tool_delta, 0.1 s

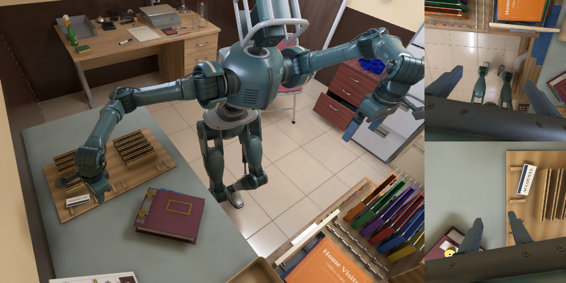R -340 745 423, -17 99 1, -73 -13 67, 45. L 492 469 517, 0 100 0, -90 0 -44, 110. Base. Camera 889, 6 73 69, 100 -8 0

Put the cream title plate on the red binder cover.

R510550524501499519500 L500500500 B500500500
